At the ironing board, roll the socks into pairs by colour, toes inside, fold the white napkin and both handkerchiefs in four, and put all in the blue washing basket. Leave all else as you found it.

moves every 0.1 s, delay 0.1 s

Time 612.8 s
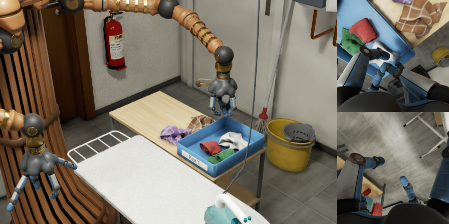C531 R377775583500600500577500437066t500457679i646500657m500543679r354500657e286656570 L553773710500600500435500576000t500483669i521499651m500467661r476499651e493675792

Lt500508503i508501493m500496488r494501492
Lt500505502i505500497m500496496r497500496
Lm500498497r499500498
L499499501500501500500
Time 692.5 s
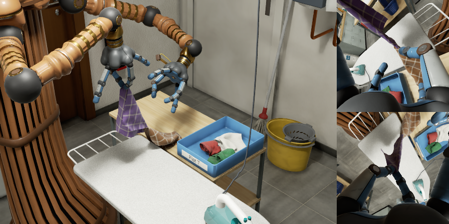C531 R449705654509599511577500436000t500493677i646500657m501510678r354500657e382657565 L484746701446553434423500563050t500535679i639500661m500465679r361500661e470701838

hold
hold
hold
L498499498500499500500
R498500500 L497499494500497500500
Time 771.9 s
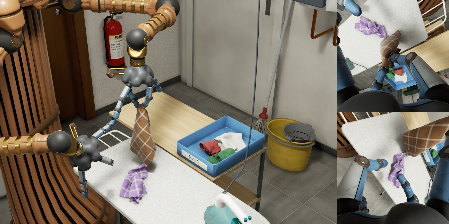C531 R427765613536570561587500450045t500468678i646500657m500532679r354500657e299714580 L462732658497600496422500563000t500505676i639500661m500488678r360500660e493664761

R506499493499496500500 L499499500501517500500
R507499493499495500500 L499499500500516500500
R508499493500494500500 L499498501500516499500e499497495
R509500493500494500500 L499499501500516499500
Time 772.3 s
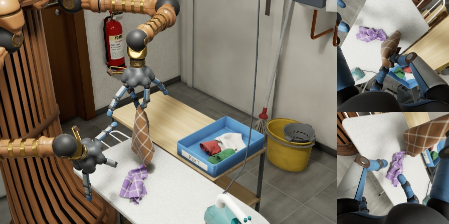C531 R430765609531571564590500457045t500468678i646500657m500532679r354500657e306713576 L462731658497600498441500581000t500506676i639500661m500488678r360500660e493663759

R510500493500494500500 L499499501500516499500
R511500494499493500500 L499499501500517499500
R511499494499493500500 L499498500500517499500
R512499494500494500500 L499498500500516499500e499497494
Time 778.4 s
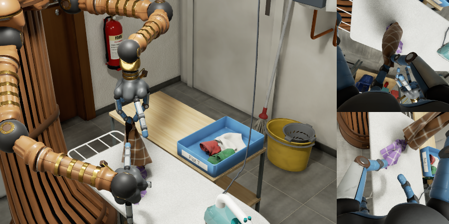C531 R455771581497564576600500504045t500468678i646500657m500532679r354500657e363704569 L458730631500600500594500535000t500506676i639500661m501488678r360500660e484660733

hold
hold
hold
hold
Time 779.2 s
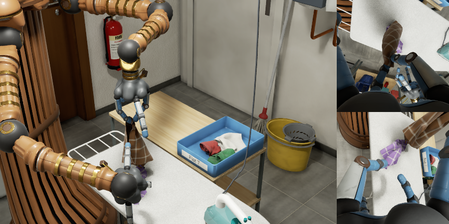C531 R455771581497564576600500504045t500468678i646500657m500532679r354500657e363704569 L458730631500600500594500535000t500506676i639500661m501488678r360500660e484660733

hold
hold
hold
hold
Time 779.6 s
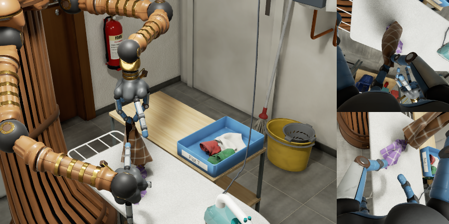C531 R455771581497564576600500504045t500468678i646500657m500532679r354500657e363704569 L458730631500600500594500535000t500506676i639500661m501488678r360500660e484660733

hold
hold
hold
hold
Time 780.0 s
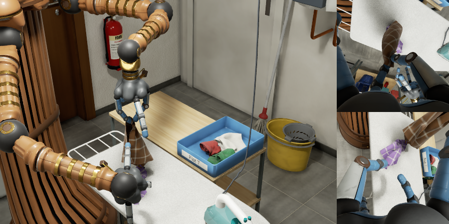C531 R455771581497564576600500504045t500468678i646500657m500532679r354500657e363704569 L458730631500600500594500535000t500506676i639500661m501488678r360500660e484660733

hold
hold
R500498503500498500500t500504500m500495500
R502497504500496500500 L499499502499500499500
R505496507500493500500t500504501m500495500 L499499502497500498500
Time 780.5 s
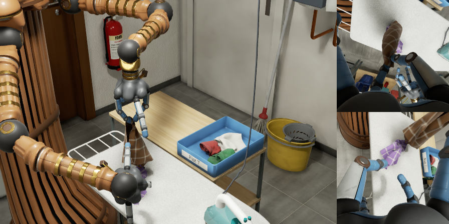C531 R456771582495564576600500506041t500470679i646500657m500530679r354500657e365704569 L458730631500600500594500535000t500506676i639500661m501488678r360500660e484660733

R507495510500490500500t500501500m500498499 L499499503495500498500
R508494514500487500500t500505498i498500501m500492496r503500502e536489508 L499499503494500498500
R508494516499485500500t500502500i499500500m500499500r500500501 L499499503493500498500
R508494518499484500500t500504498i499500500m500495498r501500501 L499499503493500498500
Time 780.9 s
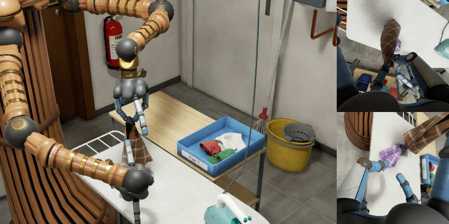C531 R459769586483564575597499523031t500474678i644500659m500524677r356500659e377700571 L458730631503600492594500535000t500506676i639500661m501488678r360500660e486661738

R507494519500484501500t500507497i494500505m500490496r504500504 L498499503494500498500
R507495520500485501500t500499501i502500499m500502501r499500499 L498499503494500498500
R506496521499485500500t500497502e533488513 L498499502494501498500
R504496524499484500500r497500497e531483512 L498499502495500498500
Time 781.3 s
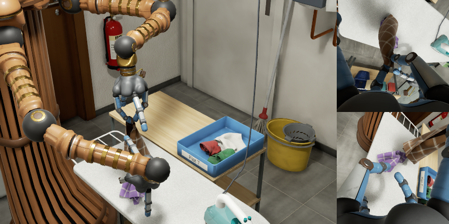C531 R462768593465564569589500545024t500477677i644500659m500520676r357500660e390696576 L458730631506598482594500535000t500506676i639500661m501488678r360500660e488662743

R503495526500485500500e529484512 L499499503496500498500
R502496526500487500500e526487512 L499500503496500499500
R501497523500488500500e521490512 L499500502496500499500
R500498517500491500500e517493510
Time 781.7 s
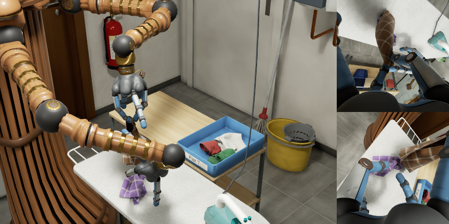C531 R463766603451564559577500564032t500474679i646500657m500526678r354500657e399690579 L458730632508597476594500535000t500506676i639500661m501488678r360500660e489663746

R499498511500495500500e511495507 L499499502499500499500
hold
hold
hold
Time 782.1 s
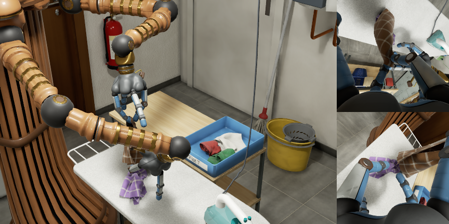C531 R463766607447564556572500569032t500474679i646500657m500526678r354500657e400688580 L458730632510596475594500535000t500506676i639500661m501488678r360500660e489663747

R499499502
hold
hold
hold
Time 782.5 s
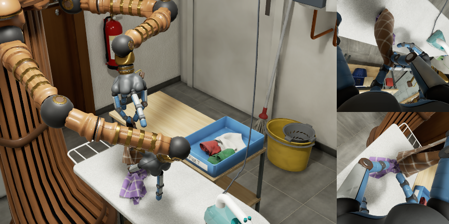C531 R463766607447564556573500569032t500474679i646500657m500526678r354500657e400688580 L458730632509596475594500535000t500506676i639500661m501488678r360500660e489663747

R497500504
R494502508
R491503512
R488503516
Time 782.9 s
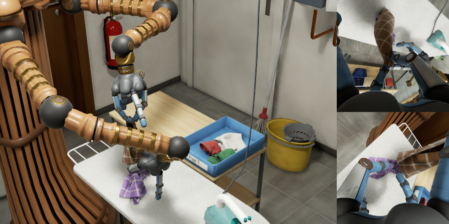C531 R461767609447564556573500569032t500474679i646500657m500526678r354500657e398689578 L458730632509596475594500535000t500506676i639500661m501488678r360500660e489663747

R487503518
R488502517
R490500514e498502499
R494500510
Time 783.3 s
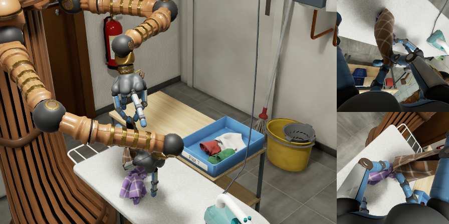C531 R456769616447564556573500569032t500474679i646500657m500526678r354500657e393691576 L458730632509596475594500535000t500506676i639500661m501488678r360500660e489663747

R497499505
R498499502
hold
hold
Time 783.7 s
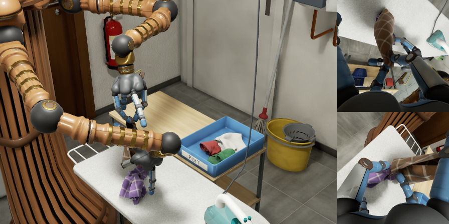C531 R455769617447564556573500569032t500474679i646500657m500526678r354500657e393691576 L458730632509596475594500535000t500506676i639500661m501488678r360500660e489663747

hold
Rt500508500m500494500
Rt500510500
Rt500510500m500494500
Rt500511498m500493499
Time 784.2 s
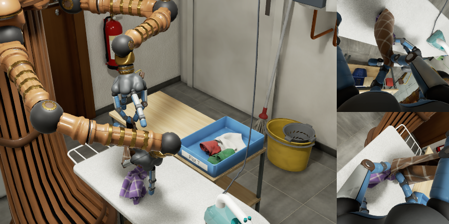C531 R455769617447564556573500569020t500482679i646500657m500521679r354500657e392691576 L458730632509596475594500535000t500506676i639500661m501488678r360500660e489663747

Rt500513496m500492498
Rt500513495m500491498
Rm500491496
Rm500490496
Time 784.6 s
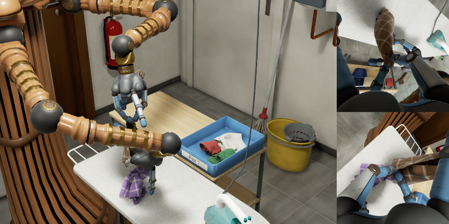C531 R455769617447564556573500569000t500495676i646500657m500514678r354500657e392691576 L458730632509596475594500535000t500506676i639500661m501488678r360500660e489663747

Rm500489495
hold
Rm500488494
Rm500488493
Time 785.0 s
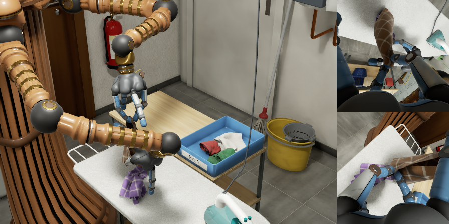C531 R455769617447564556573500569000t500494676i646500657m500513678r354500657e392691576 L458730632509596475594500535000t500506676i639500661m501488678r360500660e489663747

hold
Rm500488493
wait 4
R499498504499502499500 L500499506500497500500
R499496506498505498500 L502498511500493500500
R500494506497506497500 L502497513501491501500
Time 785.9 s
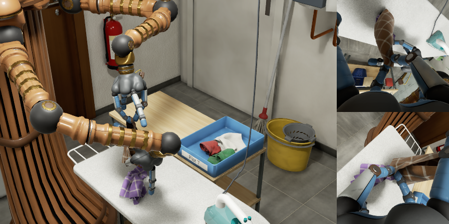C531 R455769618449565556574500567000t500494676i646500657m500513678r354500657e390690574 L459730633510596475592500538000t500506676i639500661m501488678r360500660e490663748

R500494507497506497500 L502496514502491501500
R499495507497507498500 L503497514502491500500
R500495507497507498500 L503498514501490501500e501496504
R500495507497507497500 L503498515501489501500
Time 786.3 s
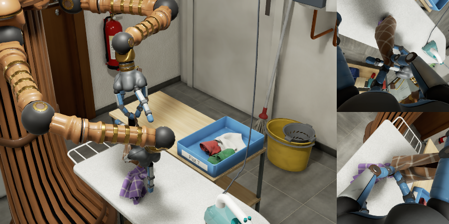C531 R456767621457570558580500559000t500494676i646500657m500513678r354500657e385689571 L460729639513597479586500551000t500506676i639500661m501488678r360500660e491662751

R500494507497507497500 L504498516501490501500
R500494507497507498500 L504498516502490501500
R500494508497507498500 L504498515502489501500
R499494508497508498500e491494494 L504498515502489501500
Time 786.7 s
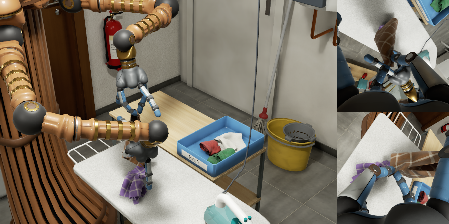C531 R457765623466574558586500551000t500494676i646500657m500513678r354500657e379687568 L463729645514598483576500565000t500506676i639500661m501488678r360500660e492661754

R499494508496508498500 L504498516501489501500
R500493509496508497500 L504499517501488501500
R500493509496508497500 L504499517502488502500e502498508
R500494508496508498500 L504500517502488502500
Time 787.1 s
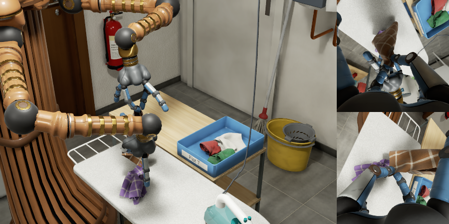C531 R457763627476579557592500540000t500494676i646500657m500513678r354500657e374684565 L465729652515598487563501578000t500506676i639500661m501488678r360500660e493661758

R500494509496508498500 L505500516501488501500
R500493509496509498500 L505500517501488501500
R500493509496509499500 L505500517501487502500
R500494509496508499500e498490498 L505501517501487502500
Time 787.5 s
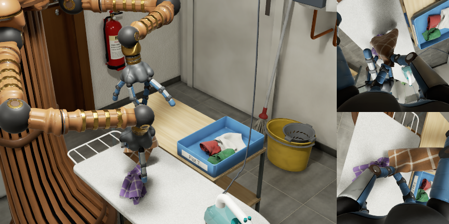C531 R458761630485583554596500527000t500494676i646500657m500513678r354500657e370681563 L467729659515599492547500588000t500506676i639500661m501488678r360500660e493662763

R500494510495508498500 L506501517501487502500
R500493510495509498500 L506502517501488502500
R500494510495509499500 L505502517501488502500
R500494509495508499500 L505502517501487502500
